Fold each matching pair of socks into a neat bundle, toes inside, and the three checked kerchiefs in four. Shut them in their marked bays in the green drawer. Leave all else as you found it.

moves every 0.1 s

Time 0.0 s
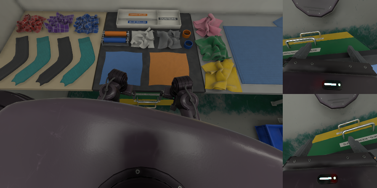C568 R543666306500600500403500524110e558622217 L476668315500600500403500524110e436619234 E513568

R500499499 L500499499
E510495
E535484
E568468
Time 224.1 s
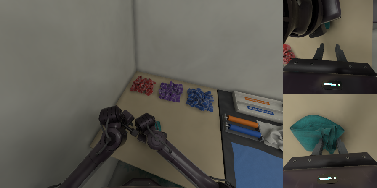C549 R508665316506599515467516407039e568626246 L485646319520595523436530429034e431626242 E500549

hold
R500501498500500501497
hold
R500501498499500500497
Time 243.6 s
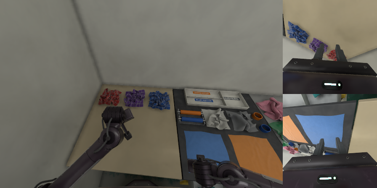C549 R575671286537587532407534515035e626580233 L479646332505591542408521466034e424625246 E500549

R485490534503489491500 L494499511508510508500
R484490533502490493500 L494499512507510508500
R481490534501493498500 L495500512504508505500
R478490536501497504500 L498500513501504502500
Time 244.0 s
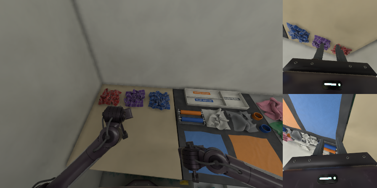C549 R568667302539584539409540504035e621592237 L477646337503588548403514479034e423624246 E500549

R478490535500499506500 L499500513499502501500
R478490536499499507500e459547483 L498500514499502501500
R478490537499499507500e454544492 L498501514499503501500
R478490537500499507500e454537503 L498501514499503502500
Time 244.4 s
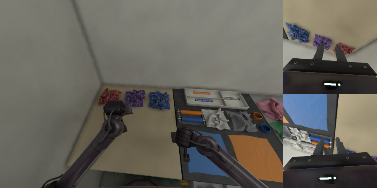C549 R558663318529588538405530502035e604611231 L477647344503588547402512483034e430626248 E500549

R477490538500499507500 L498501514499503502500
R477490538500499507500 L498500514
R478489537500499506500 L499500514500502501500
R478489536500498506500 L498500514500503502500
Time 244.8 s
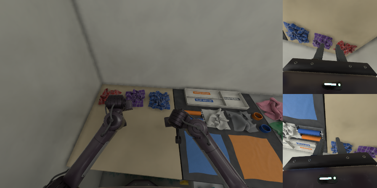C549 R549659335519591537402521500035e584623237 L476647351502589545401509487034e435626251 E500549

R477489536500498507500 L499500514499503502500
R477489536500499507500 L498500514499503501500
R478489537500499507500 L499501514499503501500
R478489537500499507500 L499500514499502502500
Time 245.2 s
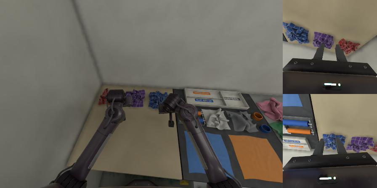C549 R539655352508593537400510498035e569625250 L476648357502590544401507491034e441625255 E500549

R478489536500499507500 L499500514500502502500
R478489536500499507500 L498500514500503501500
R478489537500499507500 L499500513499503501500
R479490534500499506500 L499500512499502501500
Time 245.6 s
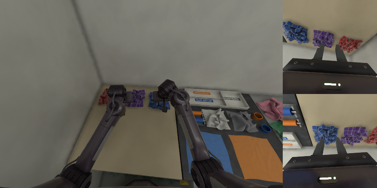C549 R530651368498593536400499497035e558622265 L476648364502591542400504495034e444624259 E500549

R487493520500499503500 L499500507
L499499501500501501500
hold
hold
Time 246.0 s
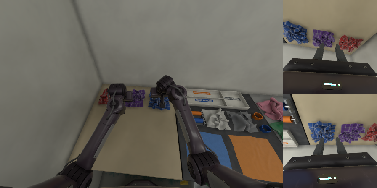C549 R528649371496593536400498496035e555619269 L475648365501591542400503496034e445623261 E500549

L500499499
hold
R501500500
R501500500
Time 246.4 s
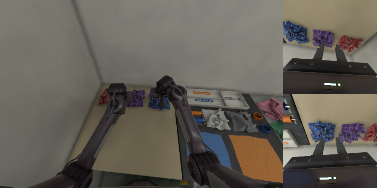C549 R528650372497593536400498496035e555619269 L475648365501591542400503496034e445623261 E500549

hold
hold
hold
hold
B502499495
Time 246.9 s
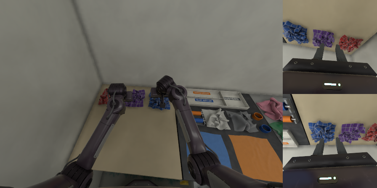C549 R528650372497593536400498496035e555619269 L475648365501591542400503496034e445623261 E500549

B509497481
R501500499500500501500 B516493464
B520491454
R504502502 B520492457
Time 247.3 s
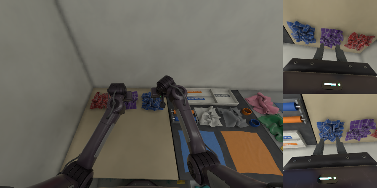C549 R528650372496593536400497496035e556619270 L476648366502591542400504496034e446623262 E500549

B514495470
B505498488
hold
hold
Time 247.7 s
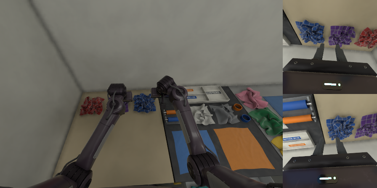C549 R527650370495593536400497496035e554620267 L475648364501591542400503496034e443623259 E500549

hold
hold
hold
hold
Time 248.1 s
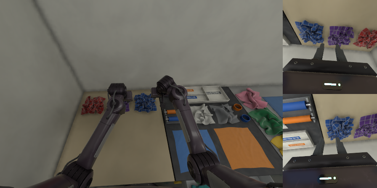C549 R528650372496593536400497496035e555619269 L475648365501591542400504496034e445623261 E500549

hold
hold
hold
R500500499 L500500499
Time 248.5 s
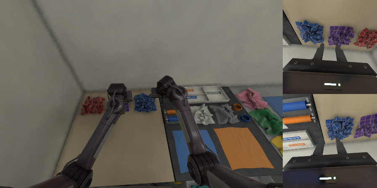C549 R528650372496593536400497496035e555620269 L475648365501591542400504496034e445623261 E500549

R501504500e500503503 L501504500e503504502
R501511500e500510503 L500510500e502511502
R500517499e500517503 L500517499e502517502
R499522499e501519502 L500522499e502520501
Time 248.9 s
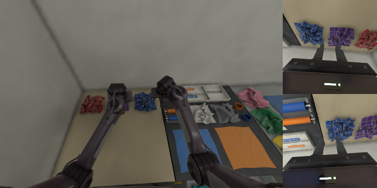C549 R528650372496593536400497496035e555619269 L475649365501591542400503496034e445623261 E500549

R500525499e502520502 L500525499e503521500
R500524498e502520502 L499524498e503521500
R500520498e500520502 L500520499e502520501
R500519499e500519502 L501518499e502519502
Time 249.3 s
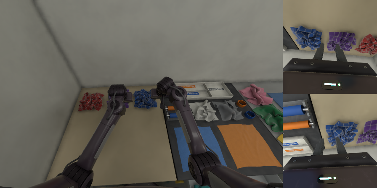C549 R528652372496593536400497496035e556620269 L475650365502591542400504496034e445624260 E500549

R499519499e500518503 L500518499e502519502
R499518499e500519503 L500519499e502519502
R500518499e500519503 L499519499e502520502
R500519499e500519502 L500519499e502520502
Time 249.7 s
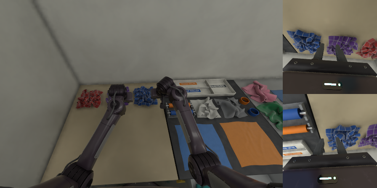C549 R528651372496593536400497496035e556620269 L475650365501591542400503496034e446624261 E500549

R500519499e500519502 L500519499e502519502
R500519499e500519502 L500519499e501519502
R500516499e499519503 L500516499e501519503
R500510499e497516503 L500510499e500516504
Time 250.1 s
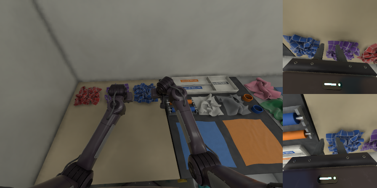C549 R528651372496593536400497496035e556620269 L475650365501591542400503496034e445623261 E500549

R500503499e498508503 Le501508503
hold
hold
hold
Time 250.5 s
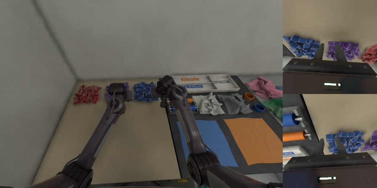C549 R528649372496593536400497496035e555619269 L475648365502591542400504496034e445623261 E500549

hold
R501504505499500499497 L505503508504497503495
R502508512498500499500 L510506517509495507500
R502510515498499499500 L511506522511494508500
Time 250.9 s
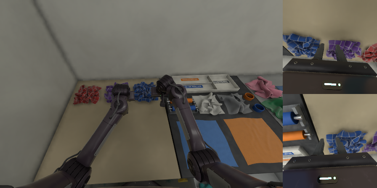C549 R529652375497594534400498496031e556618273 L478650369495588548400499492030e442622265 E500549

R502510515498499499500 L511506521511494508500
R502509514498500498500 L511506520511494508500
R502508513498500499500 L511506519510495507500
R501508509 L510508515502500502500
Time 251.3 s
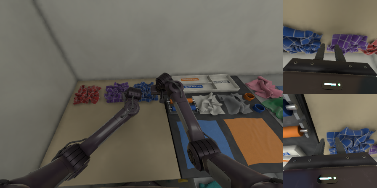C549 R529656381498595531400500495032e556613279 L482653378480578560402489482029e441616275 E500549

R500508504 L509511510493506496500
R500508501 L508513508489508493500
R499508502 L508514507488508493500
R499508502 L509514508488508494500
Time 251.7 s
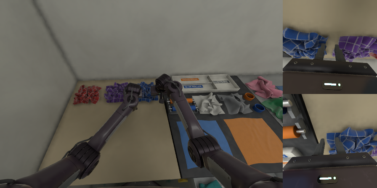C549 R529660383498595531400500495032e557612281 L486659383492587549400495493029e451616276 E500549

R500508502 L508513507489507494500
R500505501 L505507503494505496500
hold
L499499499
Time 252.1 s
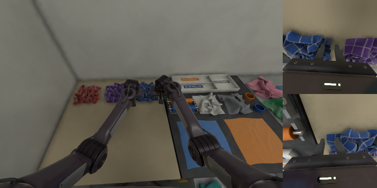C549 R529663384498595531400499495032e557612281 L489662385500591541400500501029e457613277 E500549

L499499499
hold
hold
hold
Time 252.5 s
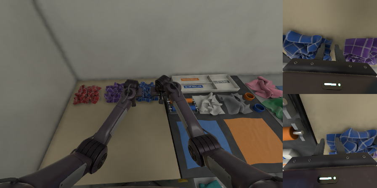C549 R529663384498595531400499495032e557612281 L489663385500591541400500501029e457613278 E500549

R499498498 L499498499
hold
hold
R499499499
hold
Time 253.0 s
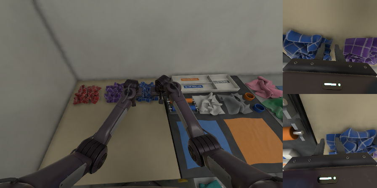C549 R529662384498595531400499495032e557612281 L489662385500591541400500501029e457613278 E500549

hold
R500501499 L499502500
R500504500 L500504501
R500505501 L500505501
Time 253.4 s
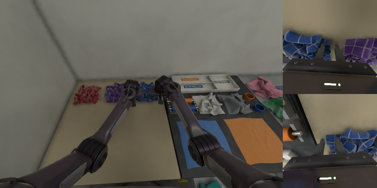C549 R529664384498595531400499495032e557611282 L489664386500591541400500501029e457613278 E500549

R500505502 L500505501
R500505501 L500505501
R500504501 L500504501
hold
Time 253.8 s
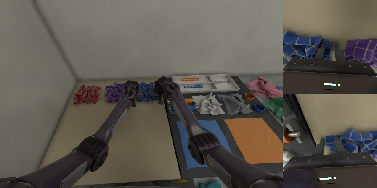C549 R529666385498595531400499495032e557611283 L489666387500591541400500501029e458612279 E500549

R500501499 L499502499
hold
hold
R500501499500500499497 L499502499499500500497
hold
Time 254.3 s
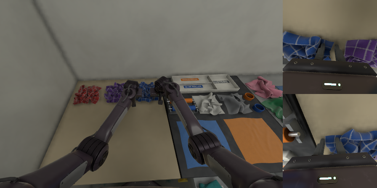C549 R529666386498595531400500495032e557610283 L489666387501591540400500501029e458612280 E500549

hold
R500501499500500500497
L499502499500499500497
R500501498500500500497
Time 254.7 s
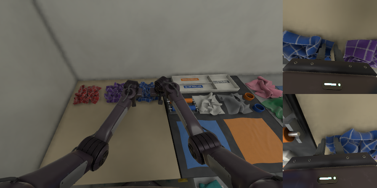C549 R529666386498595531400500495023e557610283 L489666387501591540400501500023e458612280 E500549

L499502498500500500497
R500501499500500499497
L498502498500500501497
R501501498499500500497
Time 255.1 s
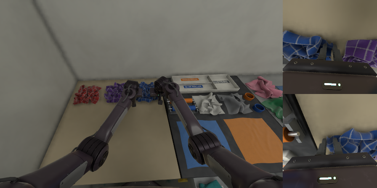C549 R529666386498595531400500495018e557610283 L489666387500591541400500501018e458612280 E500549

L499502498500500500497
R500501498500500500497
L499502498499500500497
R500501499500500499497
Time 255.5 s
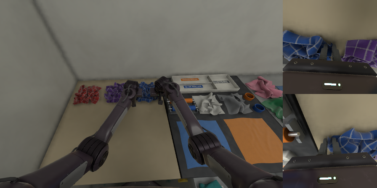C549 R529666386498595531400500495012e557611283 L489666387501591541400501501013e458612279 E500549

L499502498500499501497
R501501498500500500497
L499502499500500500497
R500501499500500500497
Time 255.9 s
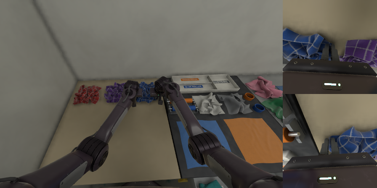C549 R529666386498595531400500495002e557611283 L489666387500591541400500500006e458612280 E500549

R500501499 L499502498499500500497
hold
hold
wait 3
R500495496501500500497 L497496495501500500500
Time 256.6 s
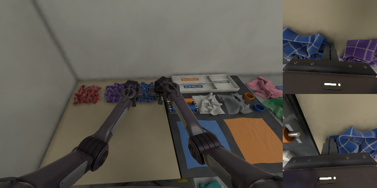C549 R529666386498595531400500495002e557611283 L489666387500591541400500500002e458612280 E500549

R500488494 L496489492502500500500
R500483493502500500500 L496483491502500500500
R500481492503500500504 L496482491502500500500
R500481489504500500500 L493482488503500500500
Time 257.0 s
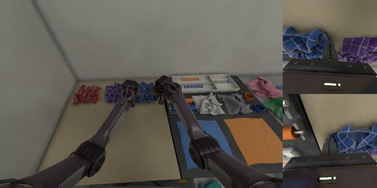C549 R529660383498594534400500495002e558613279 L487660384500590543400500500002e455615275 E500549

R499481487505500501500 L490481485503500499500
R498480486506499502500 L488480483503500499500
R498479486505499501500 L488479483504500499500
R499480486505500501500 L489480483504500499500
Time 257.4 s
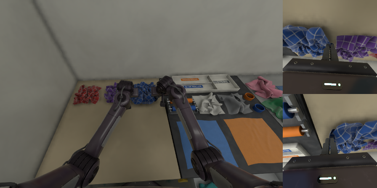C549 R528651377496591541400499494002e559618272 L483651377502588548400502501002e449620268 E500549

R499480486506500502500 L489481484503500499500
R499480486506500502500 L489480484503501499500
R499480486505500501500 L489480483503501499500
R498480486505500501500 L489480483503500499500
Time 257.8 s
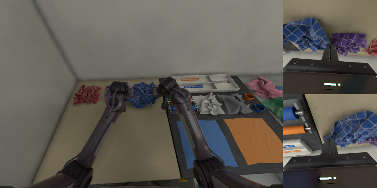C549 R528642372494587549400497494002e560622265 L478643370504585553400503502002e444623261 E500549

R498480486505500501500 L489480483503500499500
R499480486506500501500 L489480484503500499500
R499481487505500502500 L490482485503500499500
R499488492503500501500 L494488490
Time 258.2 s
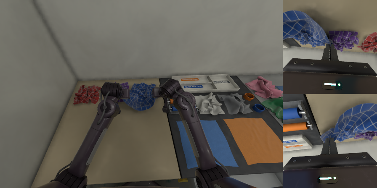C549 R528634366492583556400495494002e561624259 L473634364505582557400505502002e440625256 E500549

hold
hold
hold
hold
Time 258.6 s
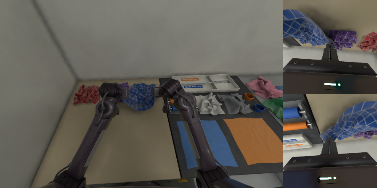C549 R527633366493582557400495494002e561624258 L473633363505582557400505502002e440625255 E500549

hold
R500499498 L500499498
R501499498 L500499498
hold
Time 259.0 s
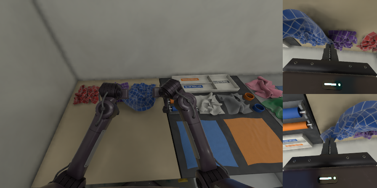C549 R528633365493582557400495494002e561624258 L473633363505582557400505502002e440625255 E500549

hold
hold
R500488495503500500500 L495487495504500501500
R500475491507500500500 L489475490507499502500
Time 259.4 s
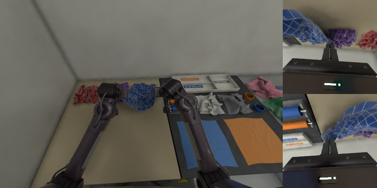C549 R528630364492580559400495493002e561624257 L471630361504580560400504502002e438625254 E500549

R500470488508500500500 L486471487508499502500
R500471489508500500500 L485471488508499502500
R500472490508500500500 L486471490508499502500
R501471491507500500500 L487471491507499502500
